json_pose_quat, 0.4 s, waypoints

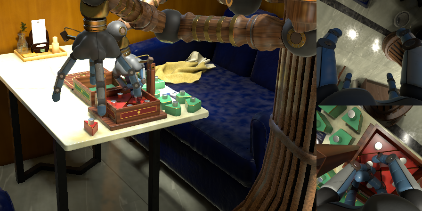R 432 -467 77, -27 8 -96, 95 19 -25, 0, tips 0 13 157, 25 0 179, 0 -25 113, -23 0 178. L 652 184 358, 0 0 -100, 0 -100 0, 195, tips 0 110 179, 110 0 179, 0 -110 179, -110 0 179. Base. Camera 773 1525 895, -20 -90 -39, -98 20 2
{"right": {"position": [0.432, -0.467, 0.077], "rotation": [0.129, -0.635, -0.759, 0.058], "gripper": 0.000, "thumb": [0.000, 0.013, 0.157], "index": [0.025, 0.000, 0.179], "middle": [0.000, -0.025, 0.113], "ring": [-0.023, 0.000, 0.178]}, "left": {"position": [0.652, 0.184, 0.358], "rotation": [0.001, -1.000, 0.000, 0.001], "gripper": 0.195, "thumb": [0.000, 0.110, 0.179], "index": [0.110, 0.000, 0.179], "middle": [0.000, -0.110, 0.179], "ring": [-0.110, 0.000, 0.179]}, "base": [0.000, 0.000, 0.000]}

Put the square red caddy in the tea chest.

{"right": {"position": [0.432, -0.426, 0.111], "rotation": [0.117, -0.630, -0.766, 0.053], "thumb": [0.000, 0.013, 0.158], "middle": [0.000, -0.026, 0.114], "ring": [-0.027, 0.001, 0.179]}}
